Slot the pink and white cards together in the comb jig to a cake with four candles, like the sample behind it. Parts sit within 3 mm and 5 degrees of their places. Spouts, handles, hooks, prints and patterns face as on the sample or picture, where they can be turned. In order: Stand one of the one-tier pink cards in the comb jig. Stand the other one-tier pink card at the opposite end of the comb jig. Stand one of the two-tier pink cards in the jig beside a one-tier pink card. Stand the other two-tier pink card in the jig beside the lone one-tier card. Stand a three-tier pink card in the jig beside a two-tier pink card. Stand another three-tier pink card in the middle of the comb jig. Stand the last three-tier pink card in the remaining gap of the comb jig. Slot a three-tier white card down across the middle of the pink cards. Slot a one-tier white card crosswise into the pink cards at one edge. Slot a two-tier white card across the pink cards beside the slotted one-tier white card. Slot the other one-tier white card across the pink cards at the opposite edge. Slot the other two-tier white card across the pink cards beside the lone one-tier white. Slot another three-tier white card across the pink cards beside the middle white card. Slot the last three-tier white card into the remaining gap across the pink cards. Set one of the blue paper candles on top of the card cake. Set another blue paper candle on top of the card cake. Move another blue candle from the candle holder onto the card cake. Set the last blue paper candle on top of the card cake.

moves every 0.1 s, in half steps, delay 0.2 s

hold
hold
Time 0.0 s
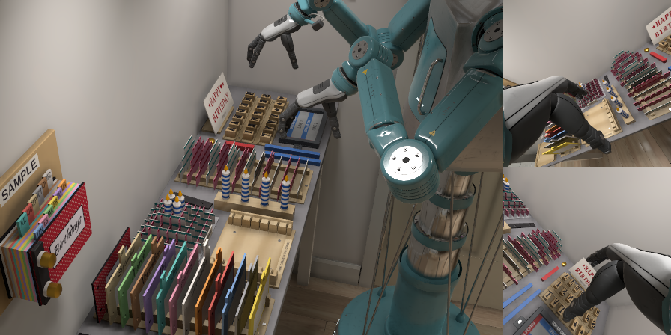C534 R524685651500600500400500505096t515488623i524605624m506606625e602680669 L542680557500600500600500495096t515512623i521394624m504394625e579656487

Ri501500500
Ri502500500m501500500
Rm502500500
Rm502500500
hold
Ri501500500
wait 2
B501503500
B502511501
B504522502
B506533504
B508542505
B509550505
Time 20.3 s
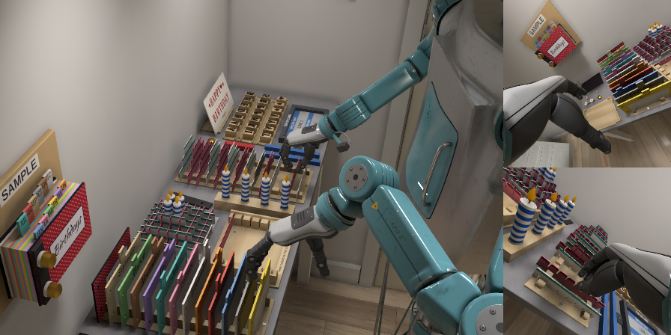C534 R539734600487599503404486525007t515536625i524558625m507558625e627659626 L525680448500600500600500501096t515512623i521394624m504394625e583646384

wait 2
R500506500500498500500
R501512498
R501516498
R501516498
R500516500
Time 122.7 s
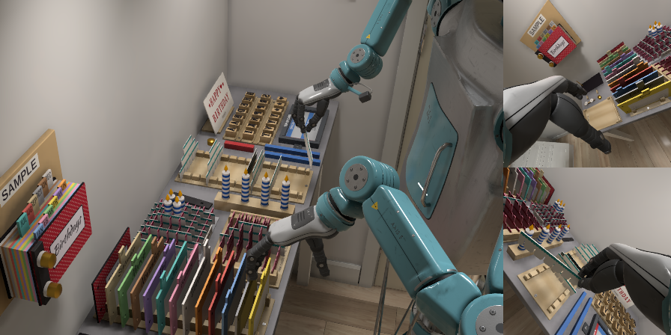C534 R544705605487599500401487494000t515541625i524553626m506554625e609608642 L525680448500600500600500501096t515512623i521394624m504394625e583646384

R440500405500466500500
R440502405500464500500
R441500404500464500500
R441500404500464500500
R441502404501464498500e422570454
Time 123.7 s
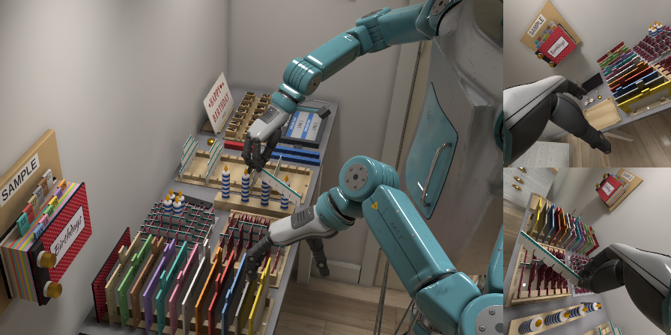C534 R513703555490599493424488436000t515541625i524553626m506554625e584650627 L525680448500600500600500501096t515512623i521394624m504394625e583646384

R440502405499466502500
R443518411499466502500
R450540418500466500500
R463566442502466501500
R477582467502470501500
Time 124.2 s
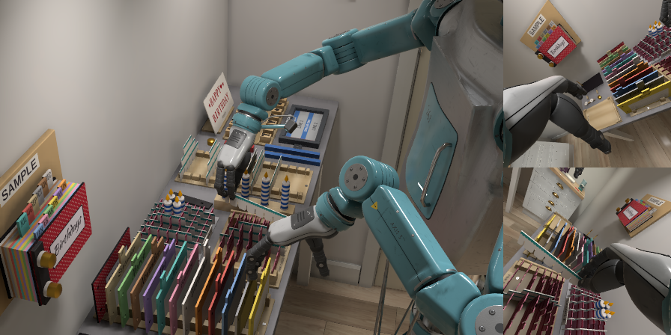C534 R497705529493599490449488415000t515541625i524553626m506554625e562655605 L525680448500600500600500501096t515512623i521394624m504394625e583646384

R490580486499476502500
R498566496499480502500
R499546502
R499530502502496501500
hold
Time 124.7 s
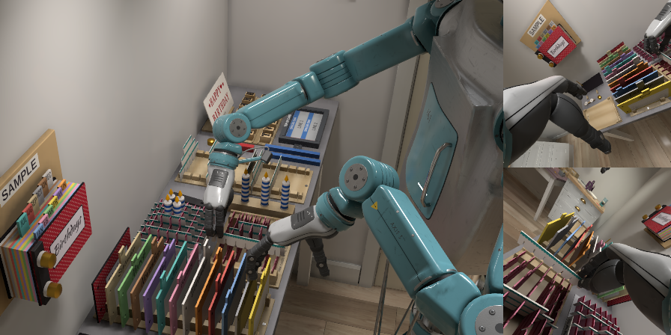C534 R492721520496599489470488405000t515541625i524553626m506554625e556660586 L525680448500600500600500501096t515512623i521394624m504394625e583646384

R500504503
Rt500510497
hold
hold
R500506497
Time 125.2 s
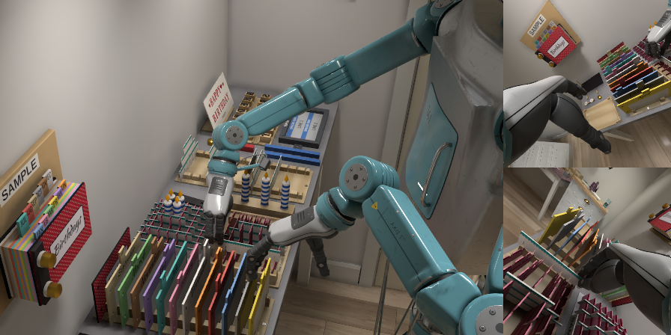C534 R492727520496599489474488404000t515541625i524553626m506554625e556661584 L525680448500600500600500501096t515512623i521394624m504394625e583646384

R500510497500502500500
hold
hold
hold
R500502500
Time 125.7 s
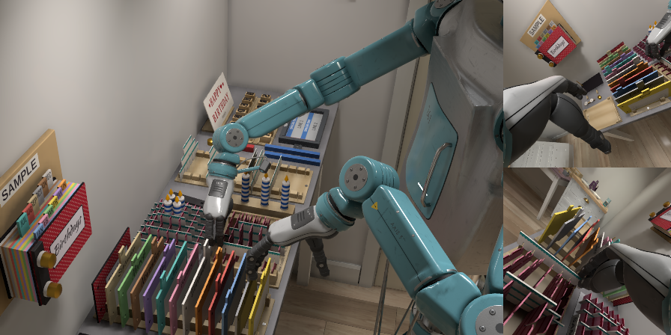C534 R492728520496599489473489404000t515541625i524553626m506554625e556662583 L525680448500600500600500501096t515512623i521394624m504394625e583646384

R501506498502502501500
R501508498
R500510500
R500510500
R500510500
R500510500
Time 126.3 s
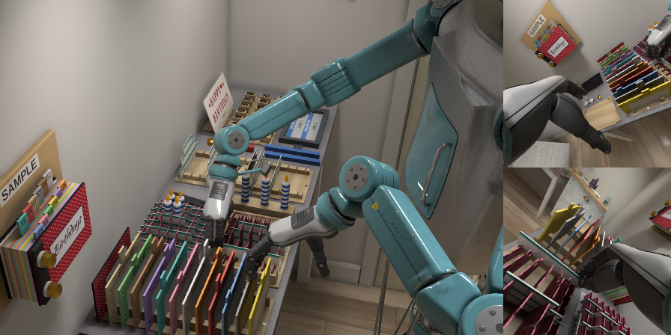C534 R492730520495599490472489405000t515541625i524553626m506554625e556662583 L525680448500600500600500501096t515512623i521394624m504394625e583646384

R500510500
R500508500
hold
hold
hold
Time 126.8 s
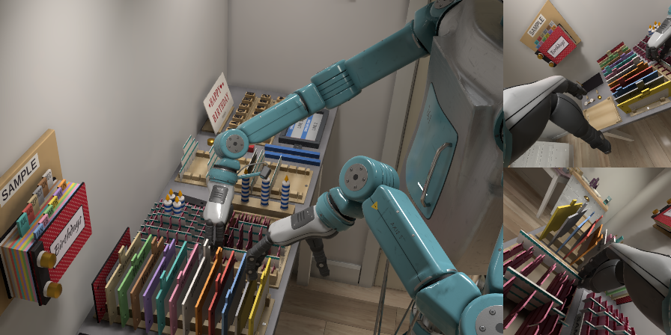C534 R492732520495599490472489405000t514541625i524553626m506554625e557663581 L525680448500600500600500501096t515512623i521394624m504394625e583646384

hold
R502502501
R502506501
R502508501
R503508500
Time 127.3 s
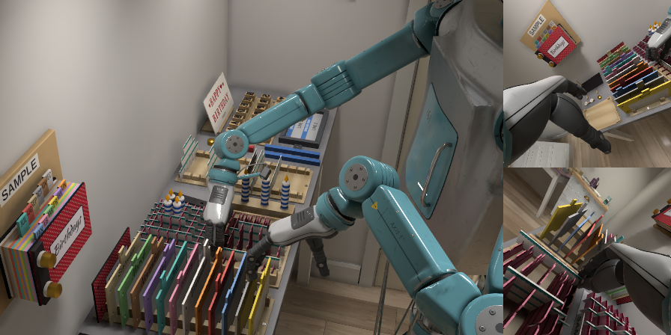C534 R492732520495599490472489405000t514541625i524553626m506554625e557663581 L525680448500600500600500501096t515512623i521394624m504394625e583646384

R503508500
R500508500
R502508501
hold
hold
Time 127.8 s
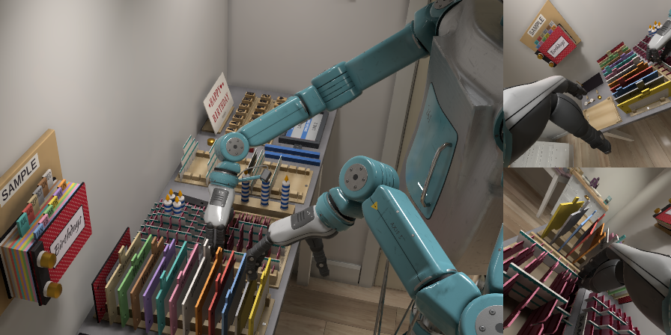C534 R492734520495599490472489405000t514541625i524553626m506554625e557664580 L525680448500600500600500501096t515512623i521394624m504394625e583646384

hold
Rt501505498i499497499m500497499
Rt499500500i500499500m500499500
Rt500499500i500501500m500501500
Rt500498500i500502500m500502500
Rt500498500i500503500m500503500
Rt500496500i500503500m500503500
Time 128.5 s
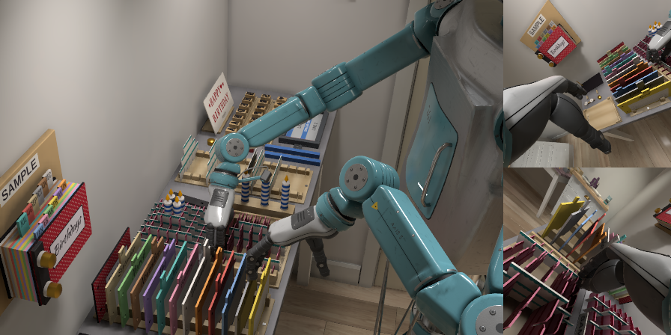C534 R492734520495599490472489405000t514540625i524554626m506555626e557664580 L525680448500600500600500501096t515512623i521394624m504394625e583646384

R500502500t501491500i500506499m500506499
Rt501490500m500503499
Rt502490500
Rt501492500
Rt501494501
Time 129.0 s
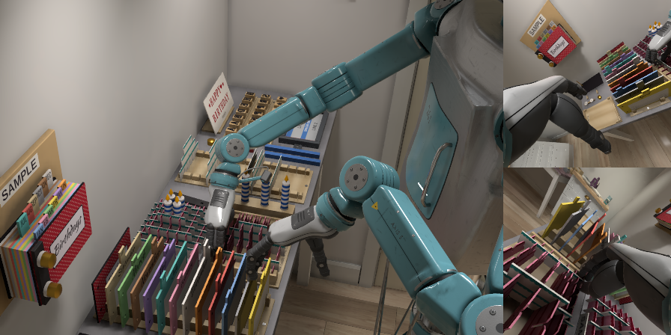C534 R492735520495599490472489405011t515535624i524560625m506561625e557664580 L525680448500600500600500501096t515512623i521394624m504394625e583646384

hold
hold
R500492503
R502484501497500500500t500497501
R510480485t500501500
R524484470496498499500t500504500
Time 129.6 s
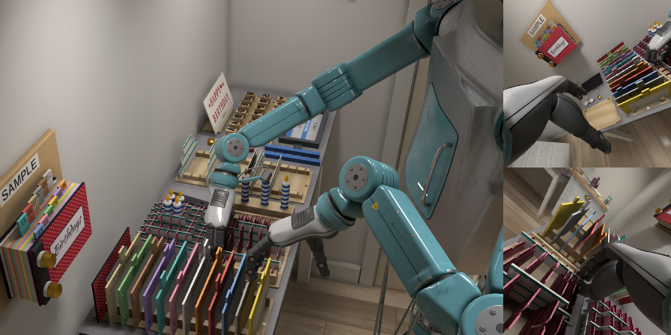C534 R493734520495599490472489405017t516529624i524561625m506561625e557664580 L525680448500600500600500501096t515512623i521394624m504394625e583646384

R538492471496496499500
R548500480496496499500t500504500e519508528
R549504483494496498500t506506500
R543506489t513504500
R533504489t517504501
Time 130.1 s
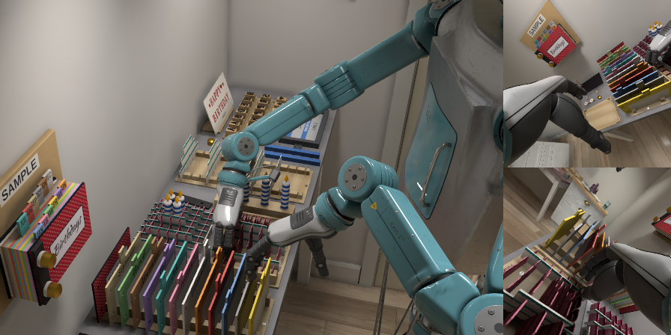C534 R498731515494599487474486404015t505531624i524561625m506561625e560665585 L524680448500600500600500500096t515512623i521394624m504394625e583646384

R527504490t525504502
Rt529505502
Rt533505501
Rt535506501
Rt538507500
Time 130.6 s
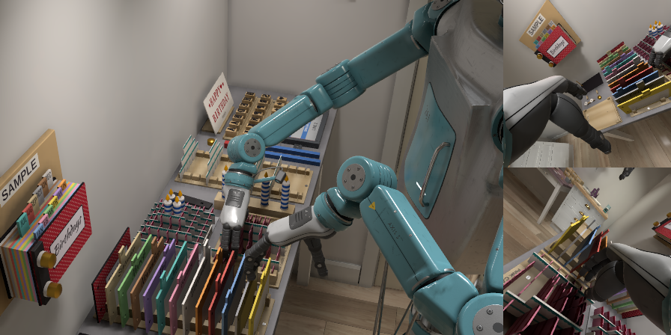C534 R500731515493599485476484404014t496532622i524561625m506561625e561666587 L524681448500600500600500501096t515512623i521394624m504394625e583646384

Rt535508500
Rt536508499
Rt537509498
R527504490t538509498
R520504490
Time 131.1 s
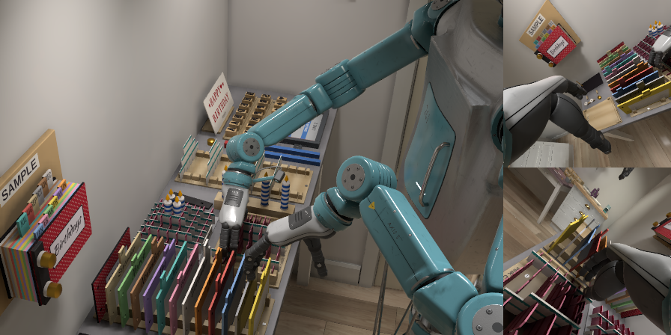C534 R500731515493599485476484404014t499532622i524561625m506561625e561666587 L524681448500600500600500501096t515512623i521394624m504394625e583646384

R513506492t538510497
R505506493
R499506494
R495508494
R495506494
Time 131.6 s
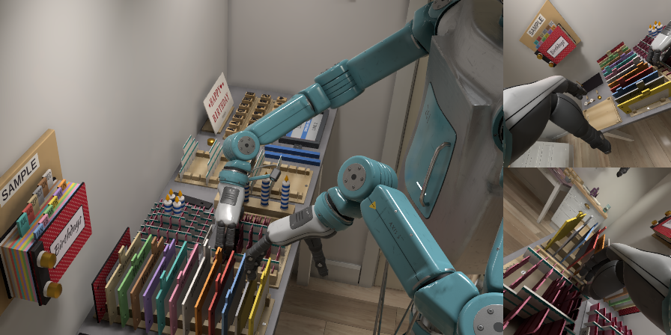C534 R497730516493599485476484404012t510534623i524561625m506561625e559665585 L524680448500600500600500501096t515512623i521394624m504394625e583646384

R480494503t499499501
R481486506t485492504
R489484505t483491504
R497486500t488494502
Rt491498500
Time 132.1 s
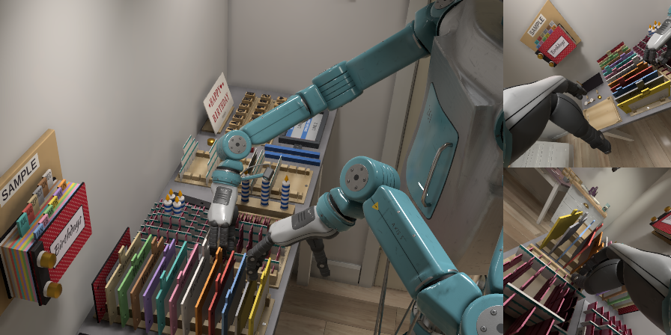C534 R494730516496599485475484404008t530538623i524561625m506561625e557664581 L525680448500600500600500501096t515512623i521394624m504394625e583646384

hold
Rt497500500
hold
hold
R506496499
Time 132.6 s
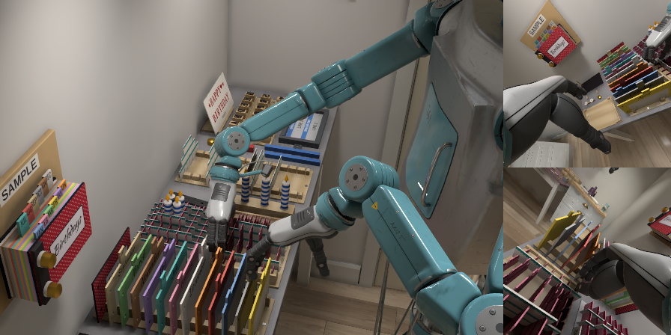C534 R493728516496599485475484404013t515533624i524561625m506561625e557663582 L525680448500600500600500501096t515512623i521394624m504394625e583646384

R513494495
R527498493
R539502491
R541506490
R537512489
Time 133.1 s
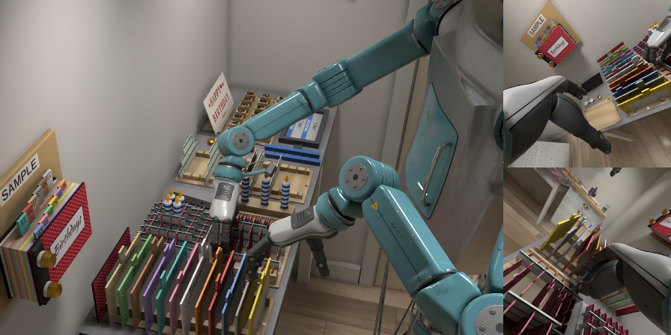C534 R495727516496599485475484404013t515533624i524561625m506561625e558664584 L525680448500600500600500501096t515512623i521394624m504394625e583646384

R521514495
R508514499
R503510500
hold
hold
